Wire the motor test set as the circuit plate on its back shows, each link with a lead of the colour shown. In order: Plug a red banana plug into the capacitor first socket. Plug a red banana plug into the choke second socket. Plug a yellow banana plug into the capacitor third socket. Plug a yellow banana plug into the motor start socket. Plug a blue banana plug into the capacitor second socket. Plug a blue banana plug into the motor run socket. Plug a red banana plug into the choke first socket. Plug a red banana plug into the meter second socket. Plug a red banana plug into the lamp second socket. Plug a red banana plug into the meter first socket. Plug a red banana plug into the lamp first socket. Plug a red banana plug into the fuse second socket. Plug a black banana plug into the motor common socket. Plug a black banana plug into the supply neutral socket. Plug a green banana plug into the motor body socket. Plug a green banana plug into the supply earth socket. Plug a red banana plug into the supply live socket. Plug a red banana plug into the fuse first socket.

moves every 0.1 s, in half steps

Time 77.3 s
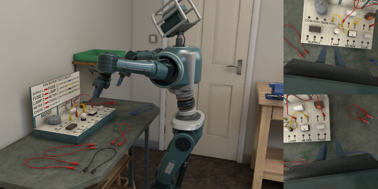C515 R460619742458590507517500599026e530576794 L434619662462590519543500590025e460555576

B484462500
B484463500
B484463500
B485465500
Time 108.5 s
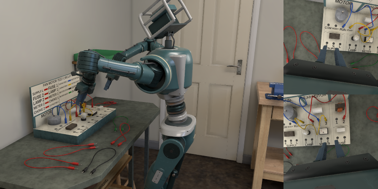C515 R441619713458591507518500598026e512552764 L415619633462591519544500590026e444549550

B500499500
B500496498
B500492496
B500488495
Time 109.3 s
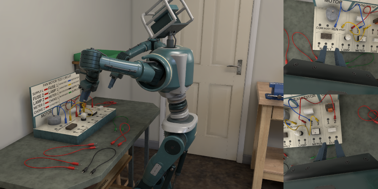C515 R447619726459591509521500598026e518552774 L418619647463591520547500588026e444549562

B500470487
B500468486
B500466485
B500464484
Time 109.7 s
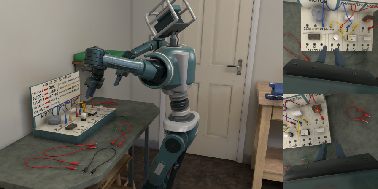C515 R455619740459591510525500597026e528552787 L423619663463591521551500586026e445549579

B500462483
B500461482
B500461482
B499460482
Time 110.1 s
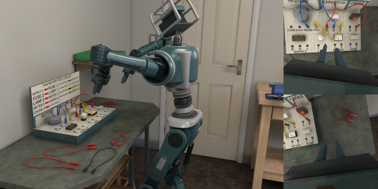C515 R467619762460591513530500595026e541552803 L431619687465591523555500583026e448549599

B499460482
B500461482
B500462483
B500464484
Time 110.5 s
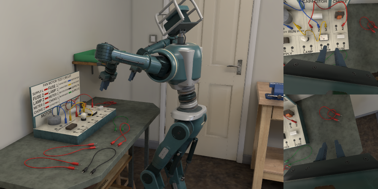C515 R479619781460591515535500594026e555552818 L439619708466591525560500580026e451549619

B500465484
B500468485
B500471487
B500474488
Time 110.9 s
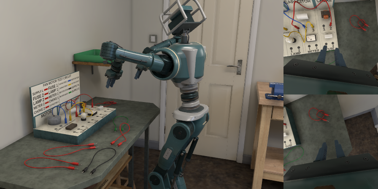C515 R489619796461591516539500592026e568552830 L446619724467591526563500578026e455549636

B500477489
B500480491
B500484493
B500488495
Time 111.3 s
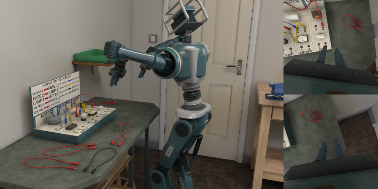C515 R496619805461591517541500591026e576552837 L451619734468591527565500576026e458549647

B500492496
hold
hold
hold
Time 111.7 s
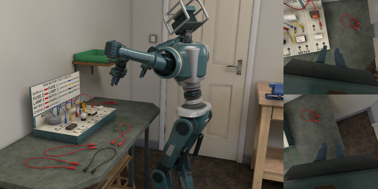C515 R497619806462591517542500591026e578552839 L452619736468591528565500576026e459549649

R493506495502492498524
R486516493503482497500
R475532487507466494500
R465544481510452492500
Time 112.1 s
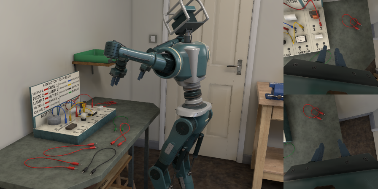C515 R493624804462591514525496597049e575553839 L452619736468591528565500576026e459549649

R458558477508446492500
R454566475505448495500e450522486
R454576475499454496500
R451582474495458497500
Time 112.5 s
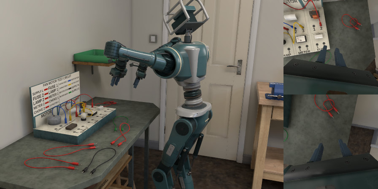C515 R483638799463593502489493599050e564559836 L452619736468591528565500576026e459549649

R449580481492464500500
R442572488490468500500
R433554503490472502500
R425536514493474504500
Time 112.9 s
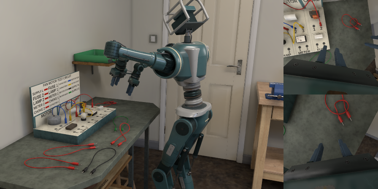C515 R470652798464592487467500594050e555570832 L452619736468591528565500576026e459549649

R422520526497474505500
R419512530499474504500
R417508533501474504500
R423506531501478504500e443534447
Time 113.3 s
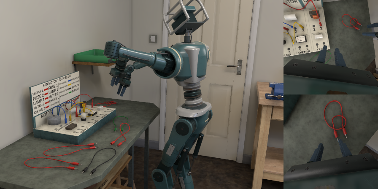C515 R453655804465591479450501587050e545580825 L452619736468591528565500576026e459549649

R442502525501484504500
R465500516501490504500
R485500507500494502500
hold
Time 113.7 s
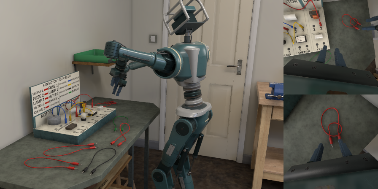C515 R447655806465591476444500583050e538584817 L452619736468591528565500576026e459549649

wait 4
R500500502
hold
hold
hold
R498508498500500500475
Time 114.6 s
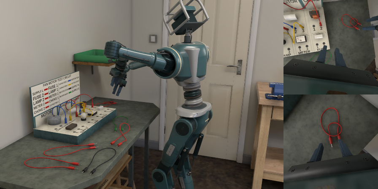C515 R447655807465591477444500583050e538584818 L452619736468591528565500576026e459549649

R497518497
R494536491500498500500
R494550489500496500500
R494556489
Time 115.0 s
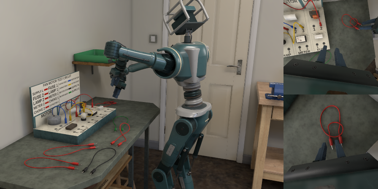C515 R446662805465591476443500582025e536588814 L452619736468591528565500576026e459549649

R494554493500498500500
R497540495
R500530498
R500514500
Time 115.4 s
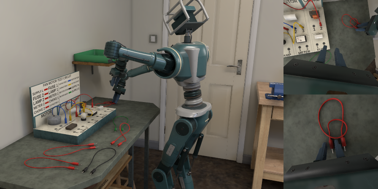C515 R445671804466591476442500582025e534594808 L452619736468591528565500576026e459549649

R502506500500502500485
R509492496500510500500
R521484491502520500500e526468552
R537480484502532498500e532450563
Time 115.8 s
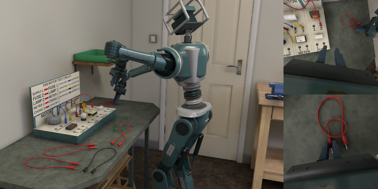C515 R447670803464591479448500586012e537592813 L452619736468591528565500576026e459549649

R552484474501544494500e531440555
R561490470498552492500e524438542
R564496467498554492500e519448529
R568500465500558492500e515472519
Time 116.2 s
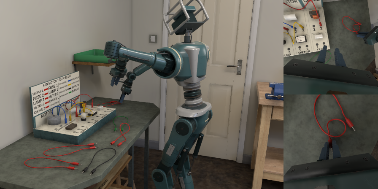C515 R459668798463593492480500598012e542580822 L452619736468591528565500576026e459549649

R572500464501562494500
R570500464502562498500
R572500466502564500500
R574500463502564502500
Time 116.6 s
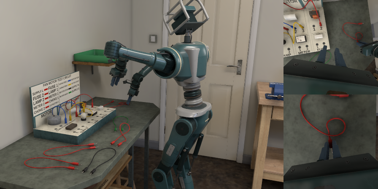C515 R474668790466593510524499597012e544578824 L452619736468591528565500576026e459549649

R572500466503564503500
R570504466503562505500e496522493
R566504467504558507500e491524488
R559508471504550507500e491528486
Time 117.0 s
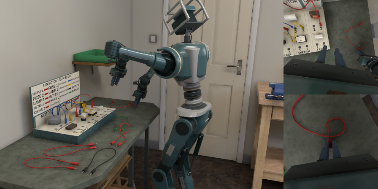C515 R489668783470592526563499578012e544582823 L452619736468591528565500576026e459549649

R552512474501544506500e493532485
R543516480496536499500
R531518485488526490500
R521516491475516479500
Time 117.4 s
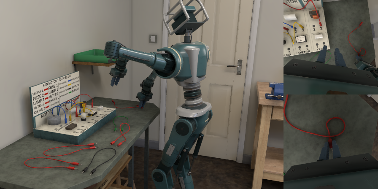C515 R498671779478593531581500559012e544588821 L452619736468591528565500576026e459549649

R513512493461508470500
R509510496449504464500
R507508496445502463500
R503504497443500463500
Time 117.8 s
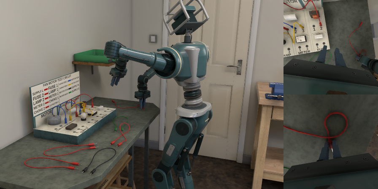C515 R499671778501600499583499555013e550589826 L452619736468591528565500576026e459549649

R503504497445500463500
R502504498445500463500
R502506498445500463503
R502506498445500465500
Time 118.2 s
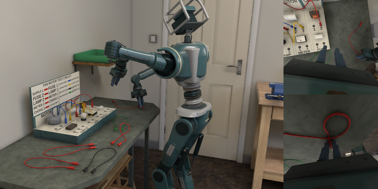C515 R500671777527588460583499556015e551596824 L452619736468591528565500576026e459549649

R500504500450500468500
R498498500461500474500
R498500500476500485500
R500500500488500492500
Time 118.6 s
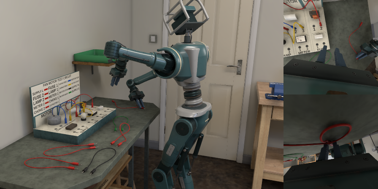C515 R500671777542566437583500556016e545604815 L452619736468591528565500576026e459549649

hold
hold
R498502500502500500484 L500500500500500500540
L500500500500500500540
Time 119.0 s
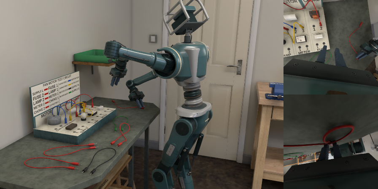C515 R500671777543564436583500556012e544604814 L452619736468591528565500576031e459549649

L500500500500500500540
R500502502 L500500500500500500540
L500500500500500500540
L500500500500500500532
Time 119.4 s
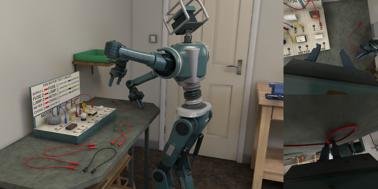C515 R499671777543564436583500556011e544604813 L452619736468591528565500576067e459549649

hold
hold
hold
hold
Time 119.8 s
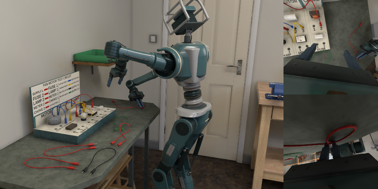C515 R499671777543564436583500556011e544604814 L452619736468591528565500576090e459549649

R500502502500500502500
R500494502e502488510 L503502505
R500482502503498503500 L509504512500502500500
R499460504506496509500 L512506518502504500500
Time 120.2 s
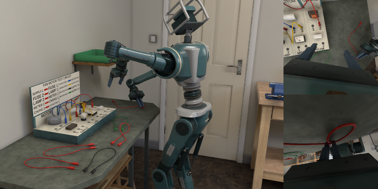C515 R500668777542566438582501557011e545602815 L453620737468591528566500575090e458549650

R498442509511492514500 L515506519502504502500
R498432519513486522500 L522508526502506502500
R496432529514478528500 L531512536502510502500
R497436544519470533500 L534514544504510501500
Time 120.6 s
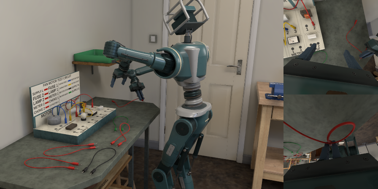C515 R499655782536579450574508566011e549593824 L458622743469590531570499571090e457549656

R495438552523464538500 L537514545504510501500e493500551
R496436554529462539500 L537514547505510503500e493500553
R495434552534462535500 L537516549503512503500e496500558
R494430546540466532500 L537516549505512503500
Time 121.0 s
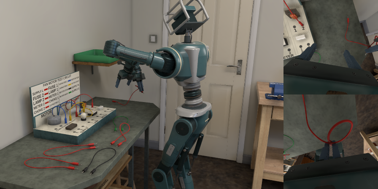C515 R498641794522595479551507586011e555580831 L466625754470588536575499566090e456550667

R493422541546470531500e518428517 L537514547505510503500
R491414535552476530500e512424510 L537514547505510503500
R491410533555480529500e504424501 L539516547505510503500
R492408528557484526500 L537516547505510503500
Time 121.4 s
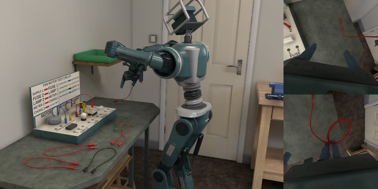C515 R497623801501598518537482591011e558565834 L474628763470586541580498560090e456552678

R492404526559484526500 L537514547505512503500
R493406524556486522500 L537514547505512503500
R493404522554488521500 L539516549505510503500
R494412518542490515500e498438480 L537514549505510503500e510512555
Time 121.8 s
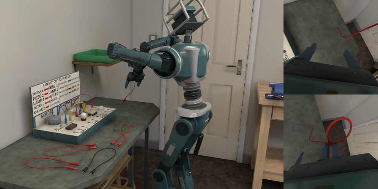C515 R495603806482582554533453582011e556552831 L482631773472584546584499554090e457556689

R496422511529492510500e503430479 L537514545503510503500
R497430507515496505500e510438481 L534514544503510503500
R498438502507500503500e513448485 L534514542505510505500
R500446502e515450482 L528510535505508503500
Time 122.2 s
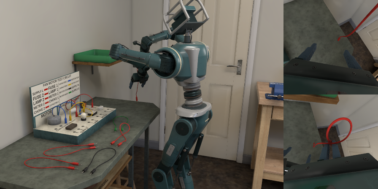C515 R495589807478575562533446577011e558539827 L489634782473582551588500548090e460558700

R500450500e515458486 L520508526502506502500
R500460500 L515506519502504502500
R500474500 L512504516
R500488500 L506502509
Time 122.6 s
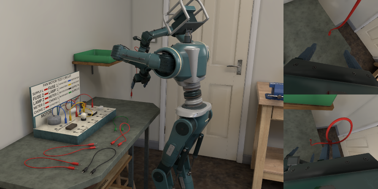C515 R495582807478576562533446577011e560533825 L492635786473581552589500545090e462560705

R500496500
L500500500
hold
hold
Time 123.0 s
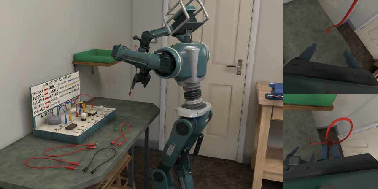C515 R495582807478576562533446577011e561533825 L492635787473581552589500546090e463560705

hold
hold
hold
hold
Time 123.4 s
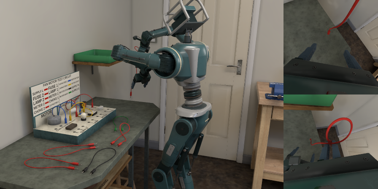C515 R495582807479576562533446577011e561533825 L492635787473581552589500546090e463560705

hold
hold
hold
hold
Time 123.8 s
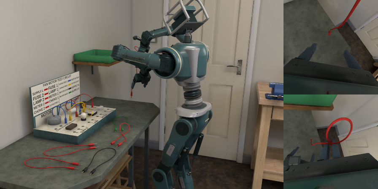C515 R495582807479576562533446577011e561533825 L492635787473581552589500546090e463560705

hold
hold
hold
hold
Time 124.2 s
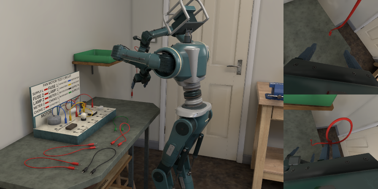C515 R495582807479576562533446577011e561533825 L492635787473581552589500546090e463560705

hold
hold
hold
hold
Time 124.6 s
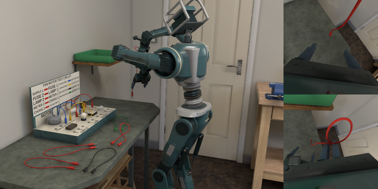C515 R495582807479576562533446577011e561533825 L492635787473581552589500546090e463560705

hold
hold
hold
hold
R500506500
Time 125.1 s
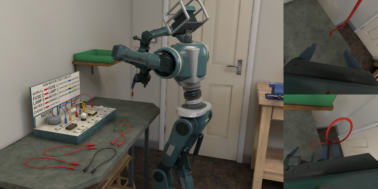C515 R495582807478576562533446577011e561533825 L492635787473581552589500546090e463560705

R500516500
R500530500
R500542500
R500550500
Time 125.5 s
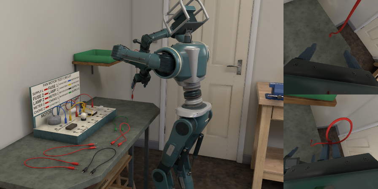C515 R495589807479576562533446577011e559535826 L492635787473581552589500546090e463560705

R500548500
R500536500
R500520500
R500510500
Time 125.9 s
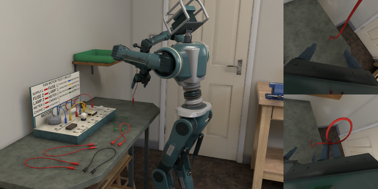C515 R495595807478576562533446577011e557539827 L492635787473581552589500546090e463560705

hold
R500500500
hold
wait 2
L498510502500498500460
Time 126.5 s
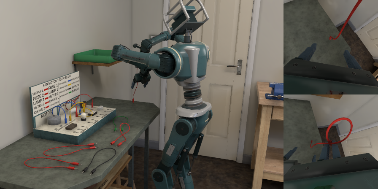C515 R495596807478576562533446577011e557539827 L492635787473581552589500546090e463560705

L497522507502496500500
L495542515502490500500
L493558522504486499500
L492568526503482497500e517552529
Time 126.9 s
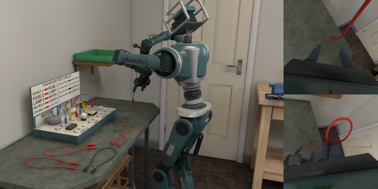C515 R495596807478576562534446577011e557539827 L491645790470580551585498553056e464567709

L490572527503482497500e521554532
L490574527506482499500e523560528
L492572526506482499500e524564523
L489560525504484499500e523550520
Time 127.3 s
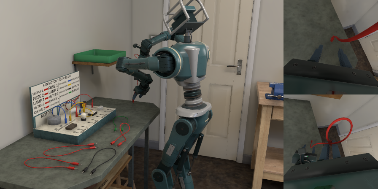C515 R495596807478576562533446577011e557539827 L489660796464579549577495563050e469580715

L485548526504488499484e523538520
L483532526
L483520524502496500500
L480510521
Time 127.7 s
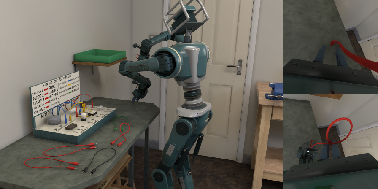C515 R495596807478576562533446577011e557539827 L485667801462578549574494567034e473586718

L483506518
L489502515
L492500510
hold
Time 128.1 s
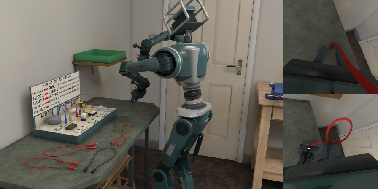C515 R495596807478576562533446577011e557539827 L483667804462578549574494567034e474587719

L498500500
hold
hold
hold
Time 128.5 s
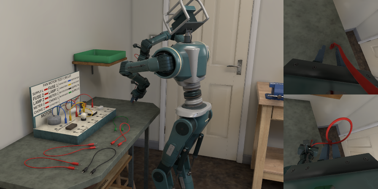C515 R495596807478576562533446577011e557539827 L483667804462578549574494567034e474587719

hold
hold
L500500502498500498500
L499500504493500495500
L497500507492500493500
